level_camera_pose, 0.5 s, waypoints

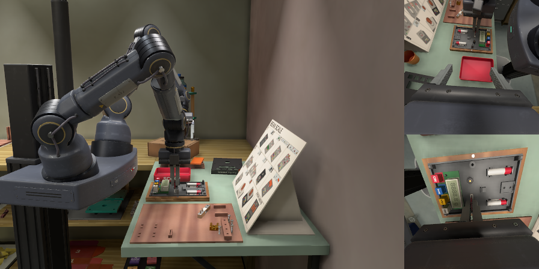R -95 396 1122, 0 100 0, 100 0 3, 4. L -92 284 1374, 3 71 -71, -100 0 -3, 90. Base. Camera 443, 0 19 98, 100 -1 0
R476599531500600500600500503004 L477571594503571429400500497090 B500500500

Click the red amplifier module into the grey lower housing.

R476601530500600500600500503000
